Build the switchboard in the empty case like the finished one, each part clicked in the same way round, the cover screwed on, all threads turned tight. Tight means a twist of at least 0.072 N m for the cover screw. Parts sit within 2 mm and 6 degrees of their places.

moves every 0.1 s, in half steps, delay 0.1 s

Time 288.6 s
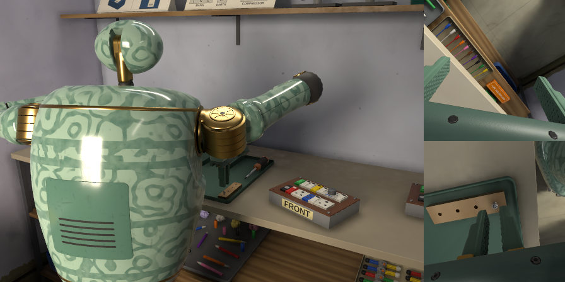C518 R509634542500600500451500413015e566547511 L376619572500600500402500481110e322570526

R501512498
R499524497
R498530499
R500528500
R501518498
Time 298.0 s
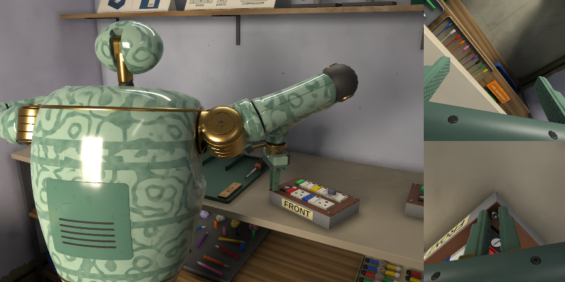C518 R550635534500600500462500593013e579540481 L376619572500600500402500481110e322571526

R498498499500388500500
R499500497498388499500e509522491
R500500500498390499500
R500500500500390500500
R500498500500388500500e508520491
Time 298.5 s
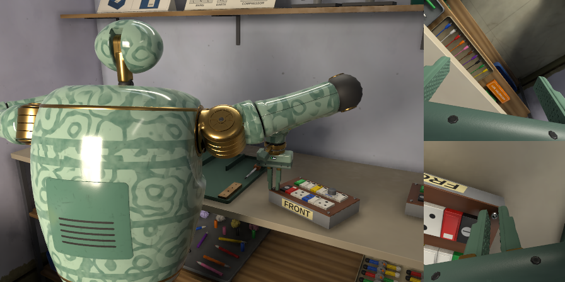C518 R550635534500600500401500513013e581545479 L376619572500600500402500481110e322570526

R500498500500388500500
R501500498500388500500
R498500499500388500500
R498498499499390502500e503514495
R501498498500388500500
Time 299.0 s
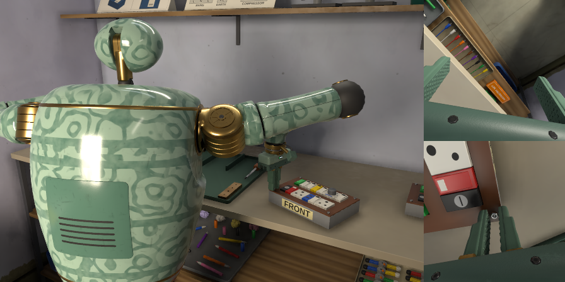C518 R550635534500600500440500420013e582549478 L376619572500600500402500481110e322570526

R500498500500388500500
R500498500500388500500e504512497
R500498500500390500500
R501500498500388500500
R498500499500386500500
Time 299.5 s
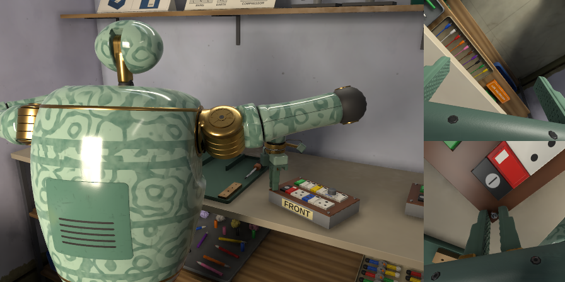C518 R550635534500600500540500408013e583552476 L376619572500600500402500481110e322570526

R498498499500388500500e502510497
R500498500500388500500
R500500500500390500500
R500498500500406500500
R499498497500430500487e500510496
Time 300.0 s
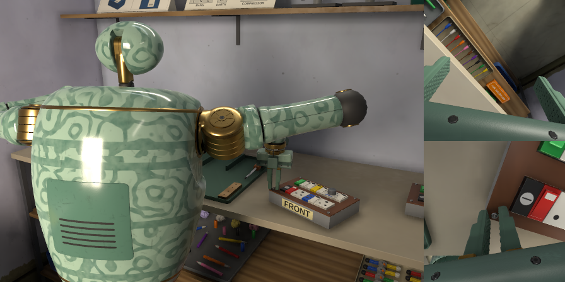C518 R550635534500600500599500485013e583553476 L376618572500600500402500481110e321571526

R501500498500490500500
R500500500500550500500
R500500500500590500500
R501500498500612500500e500494500
R501500498500618500500
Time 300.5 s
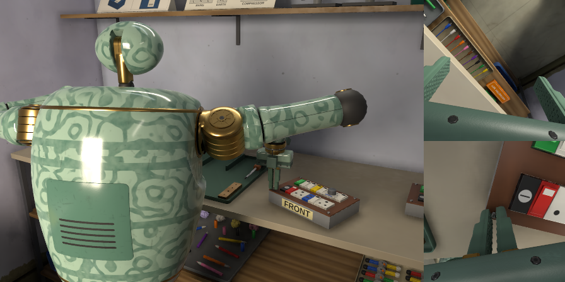C518 R550635534500600500582500443007e583553476 L376619572500600500402500481110e321571526

R501500498500620500500e501492503
R500500500501618498500
R500500500501618498500e500494504
R500500500500620500500
R501500498500618500500
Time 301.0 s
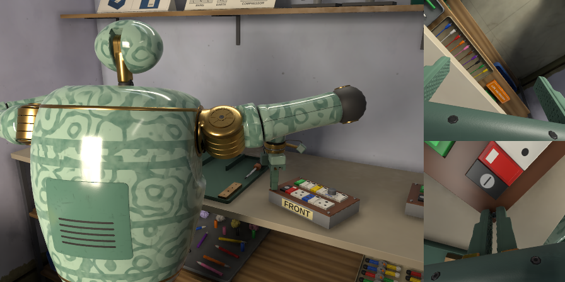C518 R550635534500600500483500401007e583551477 L376619572500600500402500481110e322570526

R501500498500618500500
R500500500500618500500e498490503
R500500500501618498500
R500500500501620498500
R501500498500620500500e496484503
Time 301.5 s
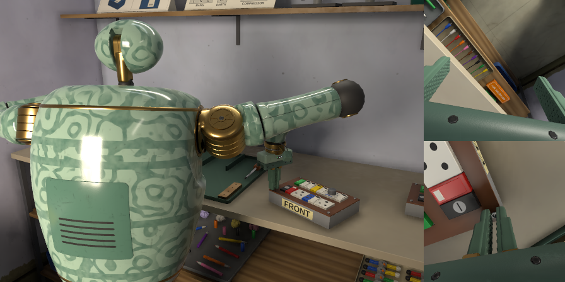C518 R550635534500600500404500472007e582546479 L376619572500600500402500481110e322570526

R501500498500618500500
R501500498500618500500e494484506
R501500498501620498500e494484506
R501500498501618498500
R501500498500616500500e492480509
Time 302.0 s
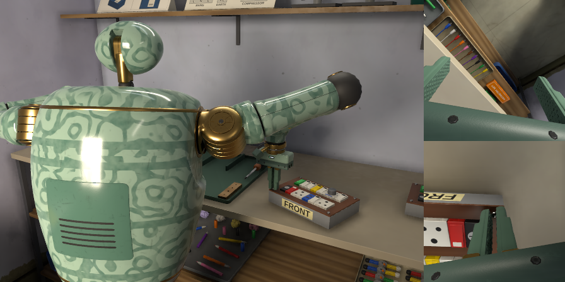C518 R550635534500600500433500574007e580542480 L376619572500600500402500481110e321571526

R501500498500602500500
R501500498500582500500
R501500498500546500500
hold
hold
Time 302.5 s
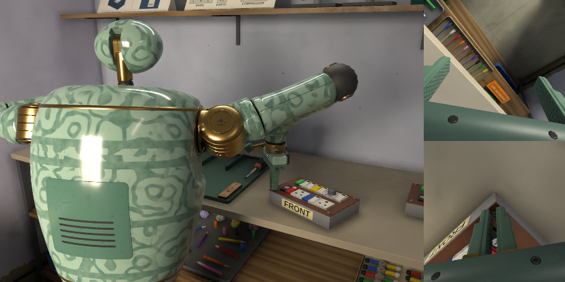C518 R550635534499600500487500599007e578538482 L376619572500600500402500481110e322570526

R501500498498470499510e505510496
R501500498498436499505
R500500500500410500500
R500500500500396500500
R498500499500390500500e509526491
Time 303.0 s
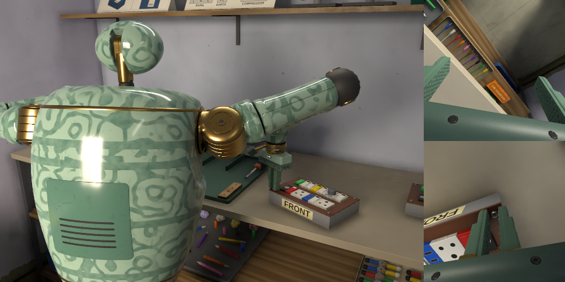C518 R550635534500600500432500573012e580541481 L376618572500600500402500481110e322571526

R500500500500388500500
R501500498500388500500
R501498498500388500500
R500498500500388500500e506520494
R500500500500388500500
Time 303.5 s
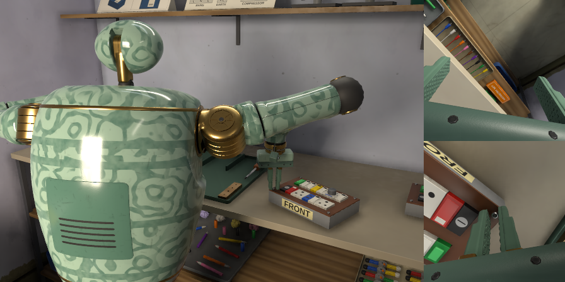C518 R550635534500600500403500477012e582547478 L376619572500600500402500481110e322570526

R500500500500388500500
R498500499500388500500e503514495
R498500499500388500500
R500500500500388500500
R500498500500386500500e504510497
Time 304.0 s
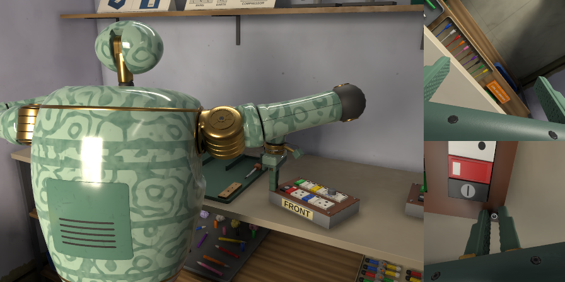C518 R550635534500600500473500404012e583550477 L376619572500600500402500481110e321571526

R499498497500388500500
R501500498500390500500
R500500500500390500500e503508499
R500500500500388500500
R500500500500388500500e502512497
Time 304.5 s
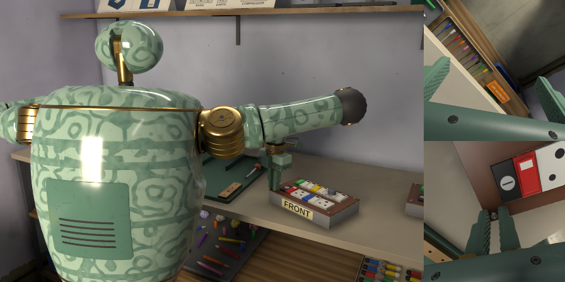C518 R550635534500600500570500429012e583553476 L376619572500600500402500481110e322571526

R498498499500388500500
R499500497500388500500
R500498500500388500500
R501500498500392500500e501510498 Le501500498
R500500500500404500500
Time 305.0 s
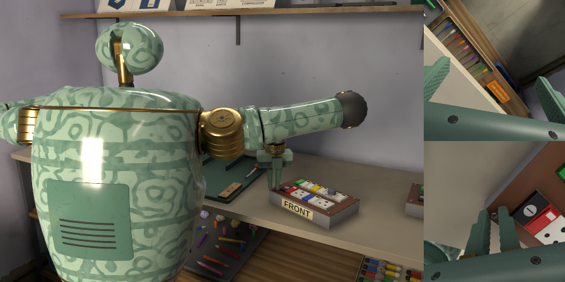C518 R550635534500600500597500526012e584555475 L376619572500600500402500481110e322571526

R501500498500430500488
R500500500500490500500
R500500500500550500500
R500500500500590500500
R500500500500610500500
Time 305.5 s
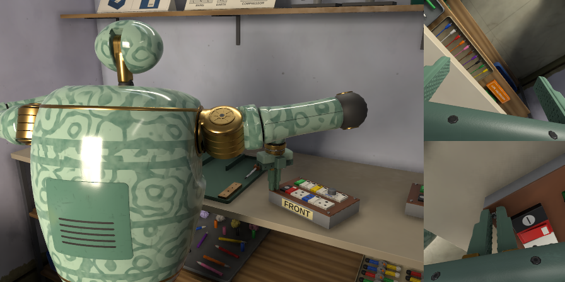C518 R550635534500600500598500518008e583554476 L376619572500600500402500481110e322571526

R500500500500618500500
R500500500501620498500
R500500500501618498500
R500500500500616500500e498492503
R500500500500616500500
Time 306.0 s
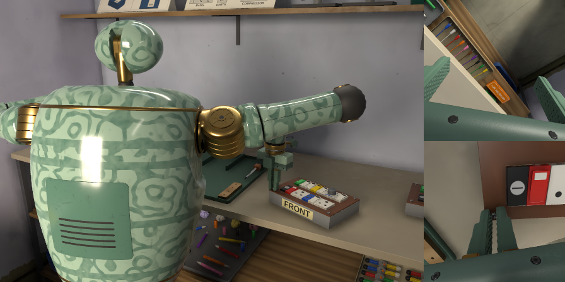C518 R550635534500600500560500420008e583550477 L376619572500600500402500481110e322571526

R501500498501618498500
R501500498501620498500e496490507
R501500498500620500500
R501500498500618500500
R501500498500618500500e494484506
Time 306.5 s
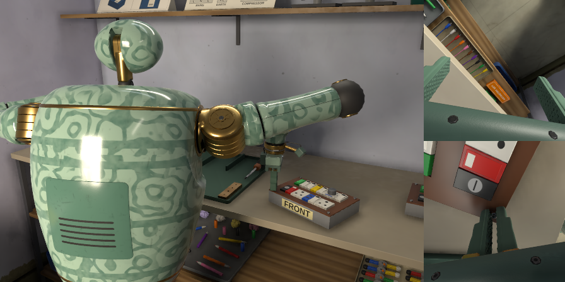C518 R550635534500600500454500411008e582546479 L376619572500600500402500480110e322571526

R501500498500618500500 Le498498499
R501500498500620500500e493484508
R501500498500620500500
R501500498498618499500e495486509
R501500498498620499500
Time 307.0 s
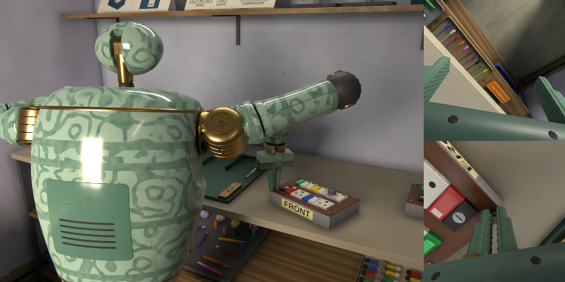C518 R550635534500600500400500503008e580542481 L376619572500600500402500481110e322571526

R501500498501616498500
R501500498501600498500
R501500498500580500500
R501500498500546500500
R501500498500516500500
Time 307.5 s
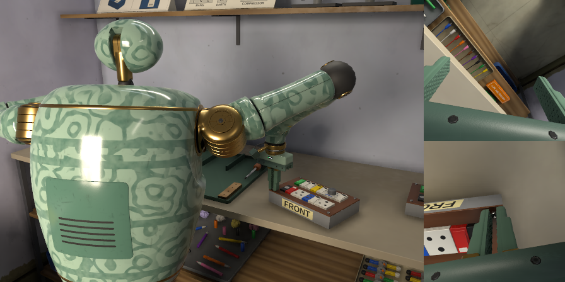C518 R550635534500600500434500575008e577536484 L376619572500600500402500481110e322570526

hold
hold
R501500498500468500510e507514492
R501500498500436500505
R500498500500410500500
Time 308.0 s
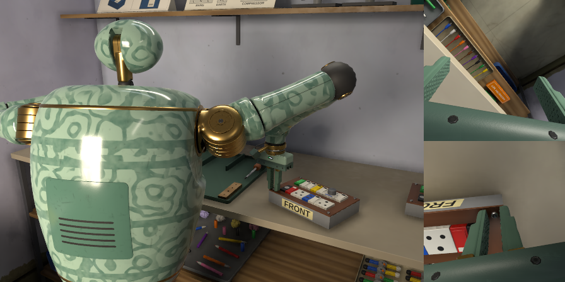C518 R550636534500600500419500559013e578538482 L376619572500600500402500481110e322571526

R499498502500396500500
R498500499500388500500e512528486
R501500498500386500500
R501500498500388500500
R500498500498386499500
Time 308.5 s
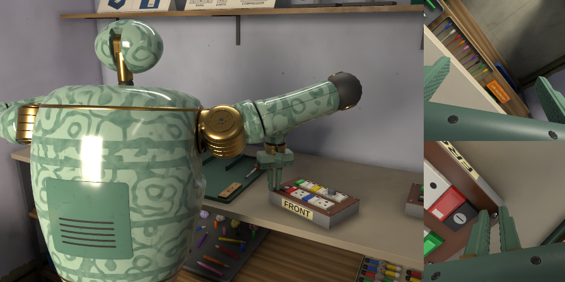C518 R550635534500600500408500460013e581544480 L376618572500600500402500481110e322571526

R498498499498388499500e506518494
R498498499499388502500
R500500500499386502500
R500500500500386500500
R500500500500386500500e506518494
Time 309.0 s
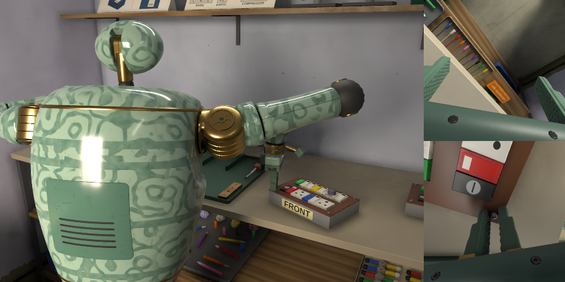C518 R550635534500600499491499400013e582548478 L376619572500600500402500481110e322571526

R501498498500388500500
R501498498500388500500
R498500499500386500500
R498500499500386500500
R500498500499386502500e506514494
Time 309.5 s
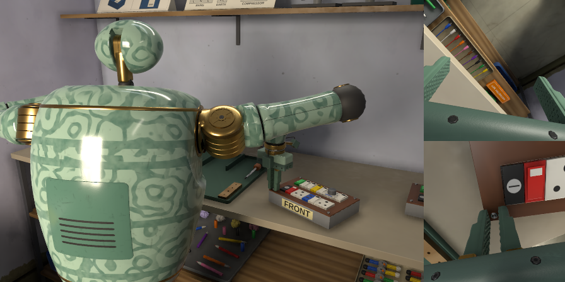C518 R550635534501600500583499444013e583551477 L376619572500600500402500481110e322571526

R500498500499388502500
R500500500500386500500
R500498500502386501500
R499498497500392500500
R499500497500406500500e502510497 Le502500501
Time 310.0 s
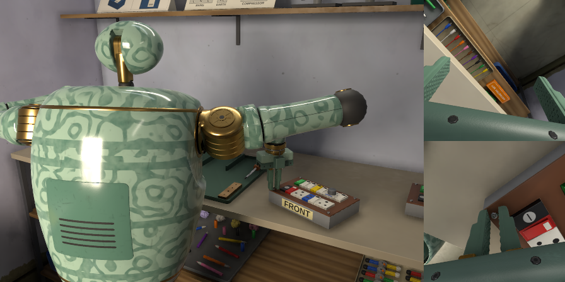C518 R550635534500600500589500545013e583553476 L376618572500600500402500481110e322571526

R500500500499428502487
R500500500500488500500
R500500500500548500500
R500500500500590500500e499496502
R500500500500610500500
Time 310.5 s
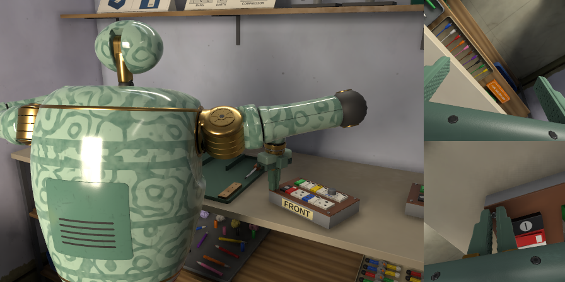C518 R550635534500600499592500539007e583553476 L376619572500600500402500481110e322571526

R500500500501618498500
R500500500501620498500e501492503
R500498500501618498500
R500498500500618500500
R500498500500620500500e499492502
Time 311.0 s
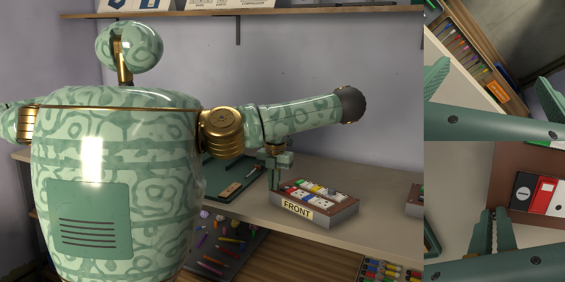C518 R550635534500600499575500434007e583550477 L376619572500600500402500481110e322571526

R500498500501618498500
R500498500501618498500
R500498500501618498500e498488503
R501498498500620500500
R501498498500618500500
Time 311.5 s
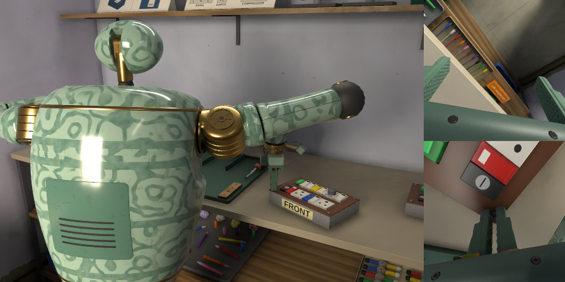C518 R550635534500600500473500404007e582548478 L376618572500600500402500481110e322571526

R501498498500620500500e495482504
R501498498501620498500
R501498498501618498500e493482508
R501498498500618500500
R501498498500618500500e493482508
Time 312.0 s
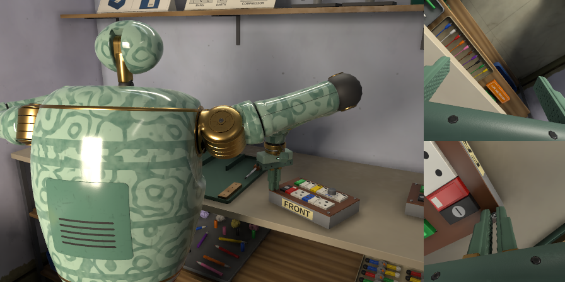C518 R550635534500600500402500482007e580543480 L376619572500600500402500481110e322571526

R501498498500620500500
R501498498500618500500e489476512
R501498498500614500500
R501498498500602500500e489480512
R503498499498580499500
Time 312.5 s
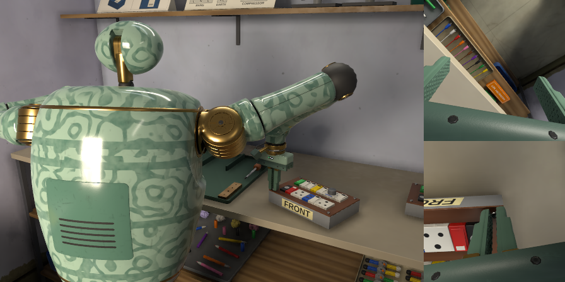C518 R550635534500600500438500578007e578537483 L376619572500600500402500481110e322571526

R503498499500546500500
hold
R501498498501502498500
hold
hold
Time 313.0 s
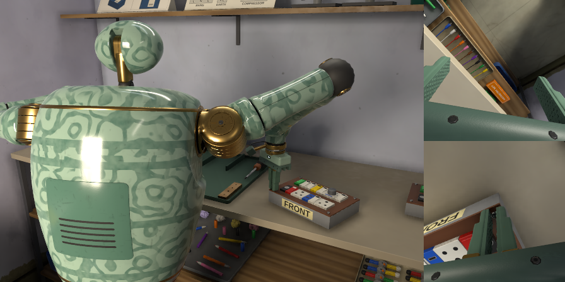C518 R550635534500600500455500589007e577535484 L376619572500600500402500481110e322571526

R501498498498466499510
R501498498498432499505e510518490
R501498498500404500500
R500500500500388500500
R500500500500382500500
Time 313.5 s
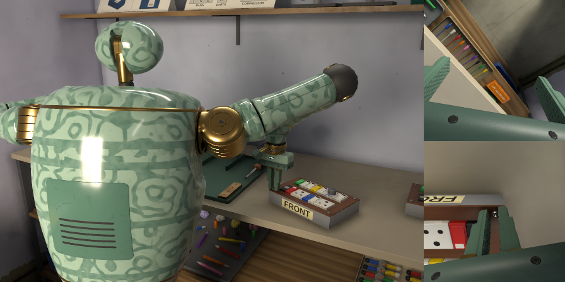C518 R550635534500600500409500542012e579539482 L376619572500600500402500481110e322571526

R498500499500382500500e511526488
R499500497498380499500
R501498498498382499500
R500498500499382502500e507524492
R500500500499382502500
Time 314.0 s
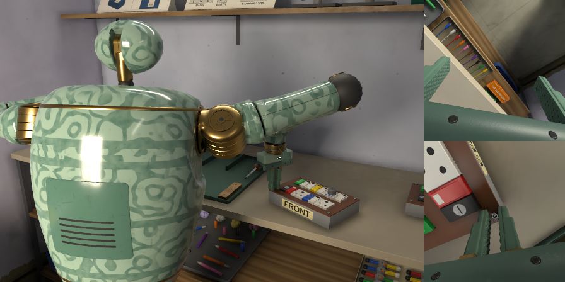C518 R550635534500600499422500437012e581545479 L376619572500600500402500481110e322571526

R500500500500382500500
R500498500500380500500
R498498499500382500500e507520492
R500500500500380500500
R501500498500382500500
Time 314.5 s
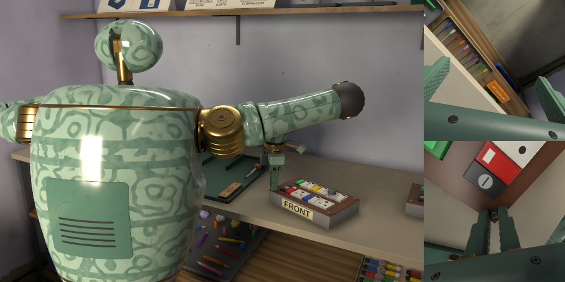C518 R550635534500600499523499403012e582549478 L376618572500600500402500481110e322570525

R500500500500382500500
R498500499499380502500e504514493
R498500499499382502500
R500498500500382500500
R500498500502382501500
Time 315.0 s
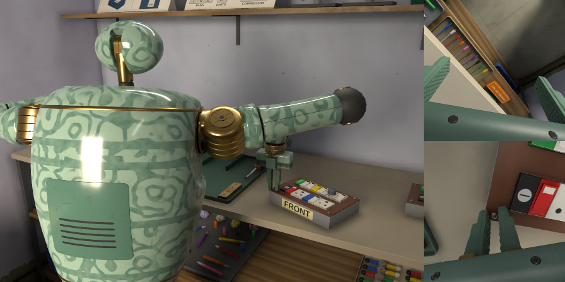C518 R550635534500600499598500479012e583552477 L376619572500600500402500481110e322571526

R499498497500382500500e502510492
R501500498500382500500
R500500500499398502500
R500498500499426502488
R500498500500488500500
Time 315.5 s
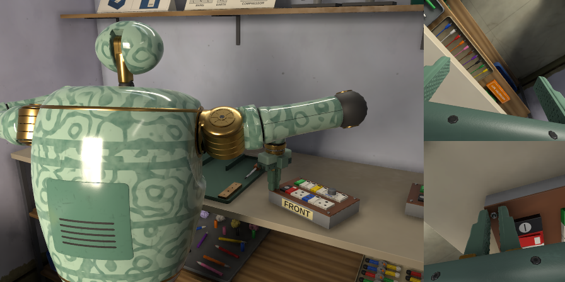C518 R550635534500600499573501568008e583554476 L376619572500600500402500481110e322571526

R500500500501550498500e500502496
R500500500501590498500
R500500500500610500500
R501500498500618500500
R500500500500620500500e500494500
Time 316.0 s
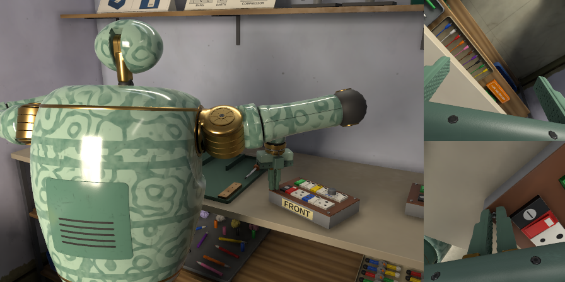C518 R550635534500600500600500495007e583552476 L376619572500600500402500481110e322571526

R500500500501618498500
R500500500501616498500
R500500500500618500500e498490503
R500500500500620500500
R500498500500620500500e496492507
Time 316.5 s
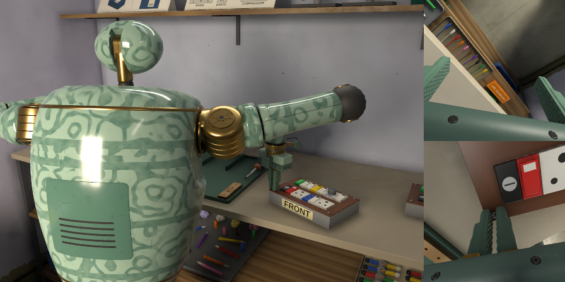C518 R550635534500600500538500408007e583550477 L376618572500600500402500481110e322571526

R500498500501618498500
R500498500501618498500
R500498500500620500500e495488509
R500498500500620500500
R500498500500618500500
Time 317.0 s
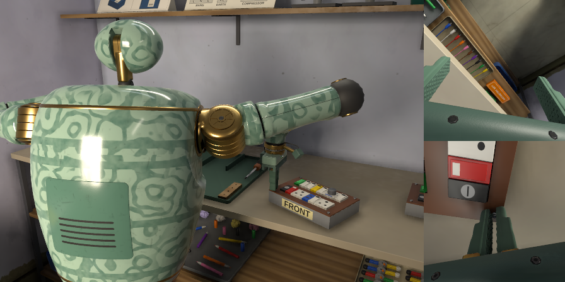C518 R550635534500600500433500425007e581546479 L376618572500600500402500481110e322570526

R500498500500618500500e494482506
R500498500501620498500
R500498500501618498500e493482508
R500498500501614498500
R500498500500600500500
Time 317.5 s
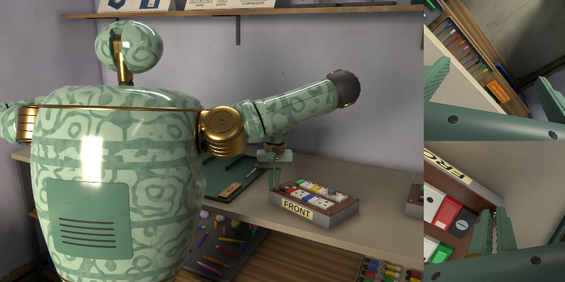C518 R550635534500600500404500527007e579541482 L376618572500600500402500481110e322571526

R500498500500580500500
R500498500501548498500
hold
R500498500500502500500
hold
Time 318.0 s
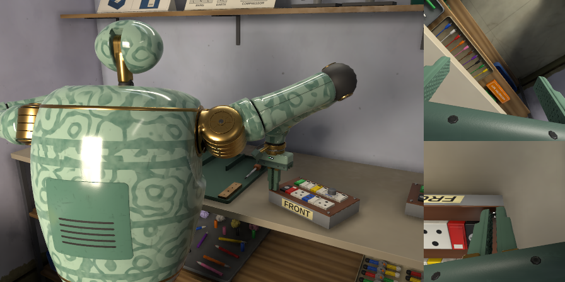C518 R550635534500600499421500561007e578538483 L376619572500600500402500481110e322571526

hold
R500498500500480500510
R500498500500458500505e508514491
R501498498500442500500
R499500497500434500500
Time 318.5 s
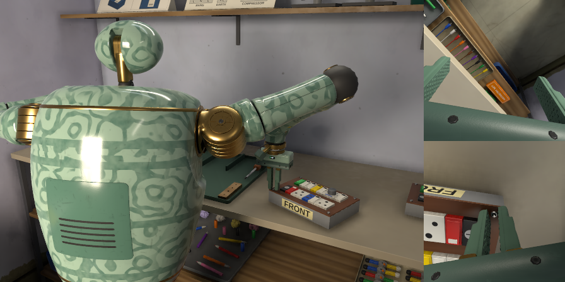C518 R550635534500600499407500537012e579540482 L376619572500600500402500481110e322571526

R498500499500438500500
R498500499500456500488
R501500498500502500500
R501500498500548500500e499496502
R498500499500570500500
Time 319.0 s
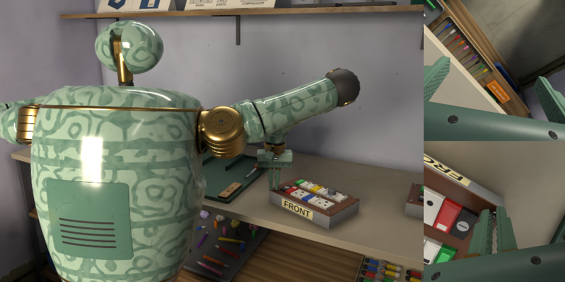C518 R550635534500600500403500524007e580541481 L376619572500600500402500481110e322571526

R498500499500568500500
R498500499500542500500
hold
hold
hold
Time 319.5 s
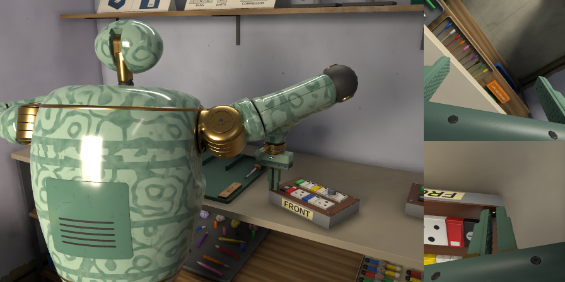C518 R550635534500600500415500553007e579539483 L376619572500600500402500481110e322571526

R498500499500538500500
R498500499500576500500e494488506
R498500499500596500500
R499500497502600501500
R500500500502586501500
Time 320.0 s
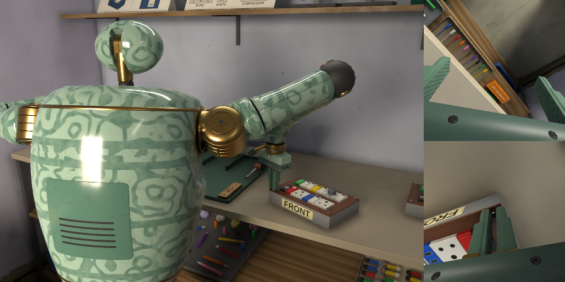C518 R550635534500600500466500594007e576535484 L376619572500600500402500481110e322571526

R500500500500562500500
R501500498498532499500
R501500498500512500500
hold
hold
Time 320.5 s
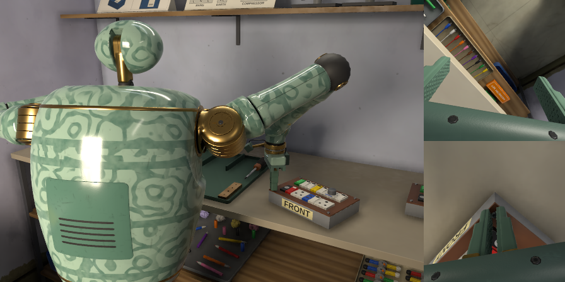C518 R550635534499600500494500600007e575532486 L376619572500600500402500481110e322571526

R500500500501500498510
R501500498501500498505
hold
hold
R500492500
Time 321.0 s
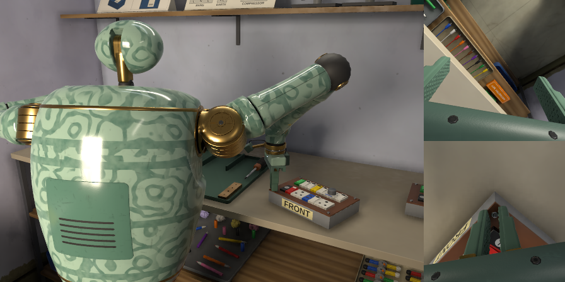C518 R550635534500600500495500600012e575532486 L376619572500600500402500481110e322571526

R500478500e502496488
R499458497500494500500e503488474
R503438495500484500500e501480462
R511430485498476499527e504482447
R521430475498468499500
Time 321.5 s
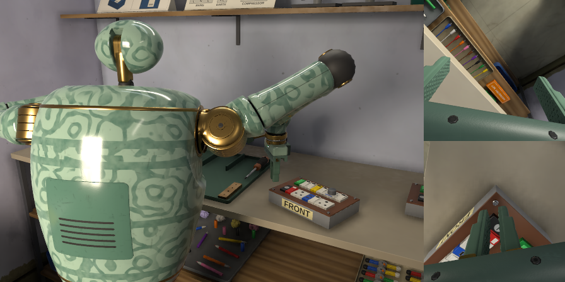C518 R551623533500600500484500599032e576529477 L376619572500600500402500481110e322571526

R531432460500460500540
R542430446499452502535
R547430441497450501531
R543436444498454499500
R535448453498466499500
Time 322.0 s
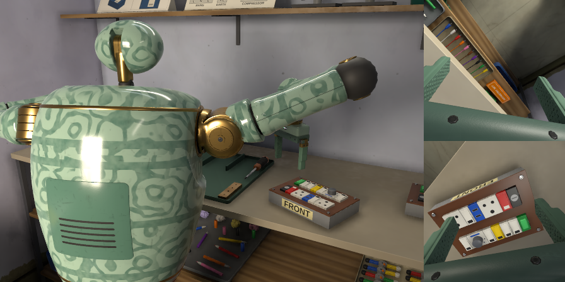C518 R561604520499600501445499583100e578531451 L376619572500600500402500481110e322571526

R526464466498482499500
R515478481
R508490491
R502498497498500499500
hold
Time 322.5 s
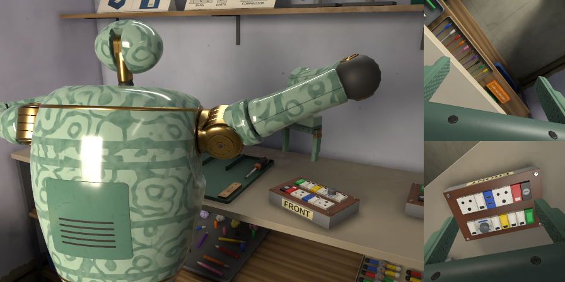C518 R565599516500600500438500578100e575529445 L376619572500600500402500481110e322571526

hold
hold
hold
hold
hold
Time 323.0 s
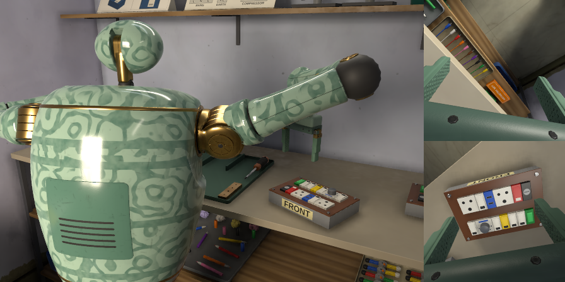C518 R565599516500600500438500578100e575529445 L376619572500600500402500481110e322571526

hold
hold
hold
